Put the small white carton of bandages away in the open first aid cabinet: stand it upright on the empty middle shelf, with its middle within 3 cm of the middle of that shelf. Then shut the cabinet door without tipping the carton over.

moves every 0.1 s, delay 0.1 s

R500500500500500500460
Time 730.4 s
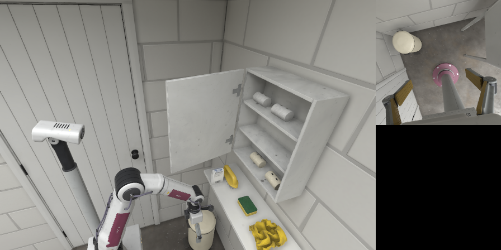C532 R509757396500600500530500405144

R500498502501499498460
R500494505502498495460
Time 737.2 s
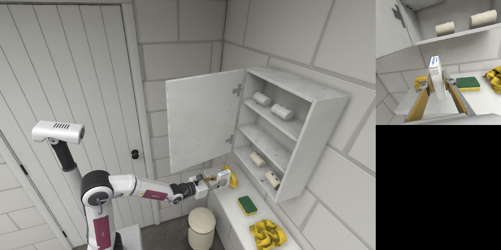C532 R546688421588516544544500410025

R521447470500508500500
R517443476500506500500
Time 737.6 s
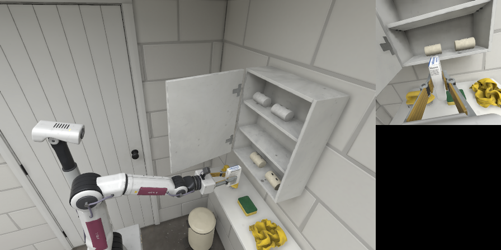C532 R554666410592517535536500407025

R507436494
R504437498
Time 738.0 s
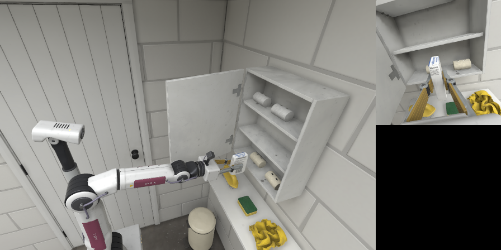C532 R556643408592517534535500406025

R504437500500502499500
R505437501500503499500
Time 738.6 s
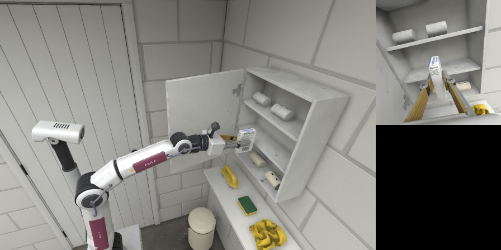C532 R559615409594518530531500405025

R503491501500501499500
R501497501
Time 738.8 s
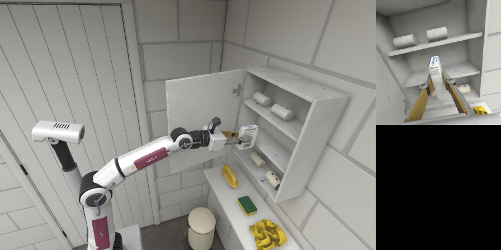C532 R560612409594517529530500404025

hold
hold
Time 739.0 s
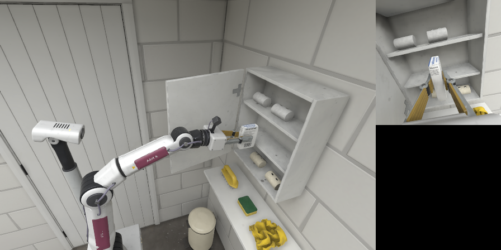C532 R560611409594517529529500404025

R509500503
R518500506
R532502510
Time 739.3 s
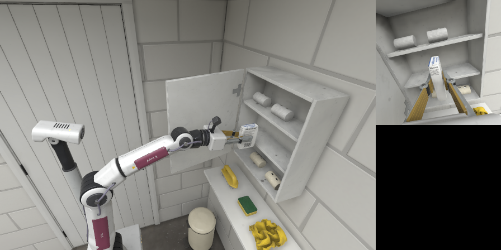C532 R561611410594517529530500404025

R539501512
R543502514
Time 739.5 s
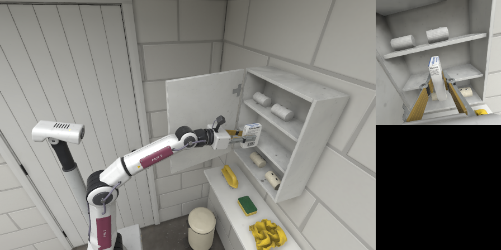C532 R565611411594517529530500404025

R542502514500499499500
R539502513
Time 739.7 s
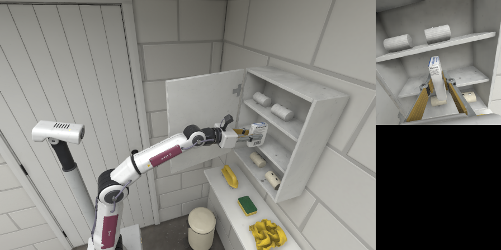C532 R575611414594517529530500404025

R536503511
R528505509
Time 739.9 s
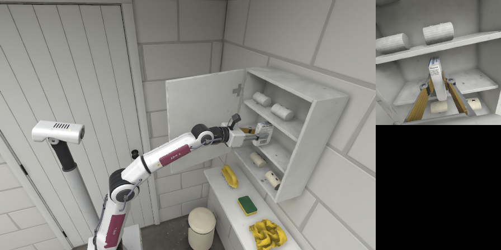C532 R580612416594517530530500405025

R520507506
R511508504
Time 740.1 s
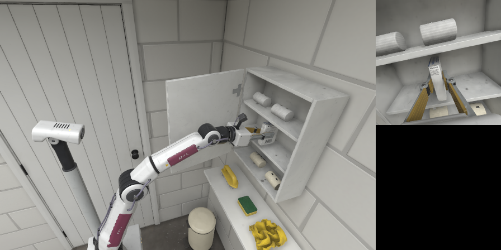C532 R586613418594517530530500405025

R506508502
R502506501
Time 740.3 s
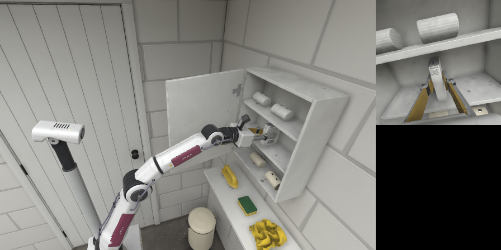C532 R589614418594517530530500405025

hold
hold
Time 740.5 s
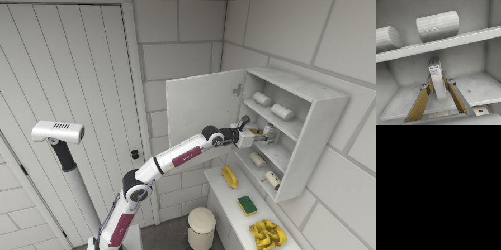C532 R589615419594516530530500405025

R501505500500500501530
hold
hold
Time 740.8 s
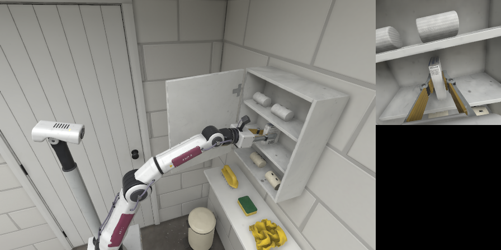C532 R589615418594515530530500405025

hold
hold
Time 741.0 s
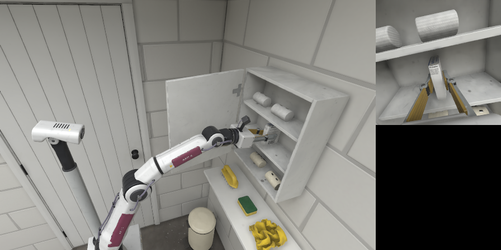C532 R589616419594516530530500405046

R499499500
R498499500
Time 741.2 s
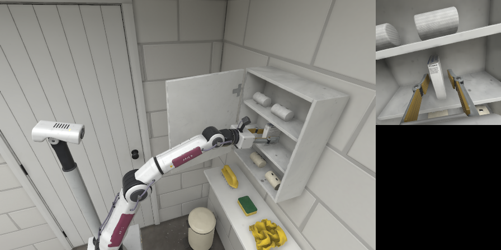C532 R589616418594516530530500405055

R489499497
R478499493
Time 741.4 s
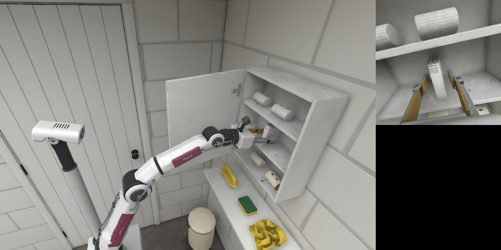C532 R588616418594516530530500405055

R463497488
R453498485
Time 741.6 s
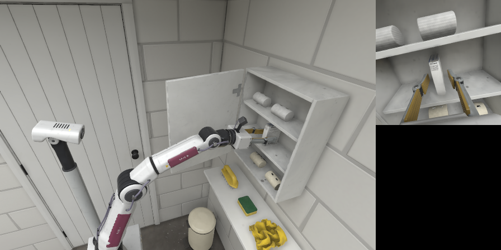C532 R584615417594516530530500405055

R444497482
R441498481500499500500
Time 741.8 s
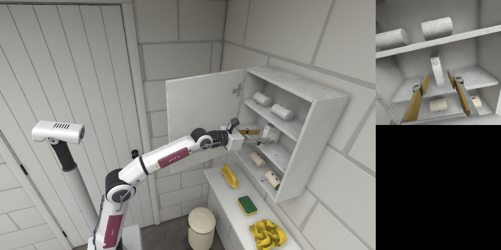C532 R576615414594516530530500405055

R445497482
R451497485500498500460
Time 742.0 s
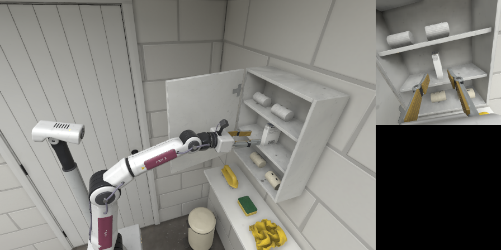C532 R565614411594515531531500405055

R450497488500498500460
R444496489500497500460
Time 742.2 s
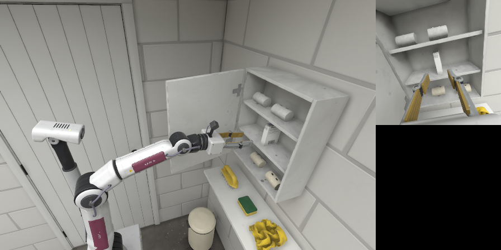C532 R556614408594515532532500405055

R438495490500496500500
R436494491500496500500
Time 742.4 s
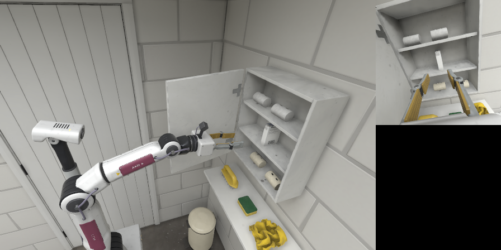C532 R545613406593514533534500406048

R435494491500495500462
R435494490500495499500
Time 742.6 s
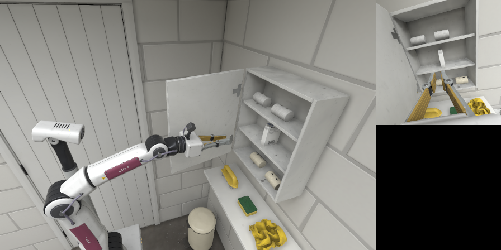C532 R534612405592513536536500407011

R436495488500495499500
R435496487500495500500
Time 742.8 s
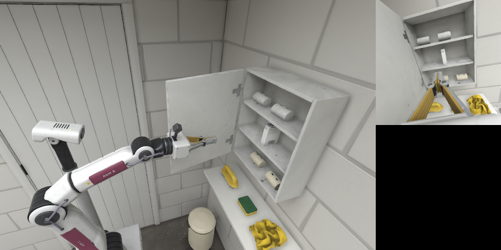C532 R522611403591512539539500408000

R435497488501495500500
R435497490501494500500
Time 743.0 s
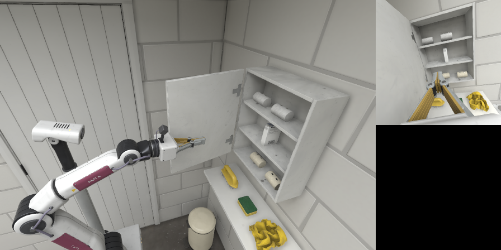C532 R510610400590512541542500409000

R437499494500493500500
R440499497500492500500
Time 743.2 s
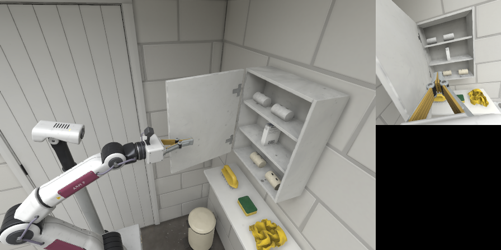C532 R498610398589511545545500411000

R452500499500492500500
R466500501500493500500
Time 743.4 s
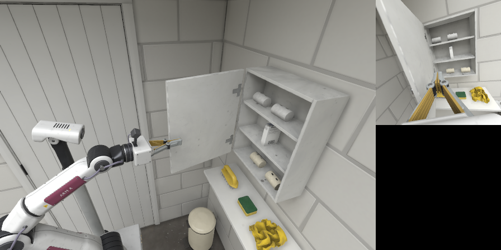C532 R488610398587510549549500413000

R482500502
hold
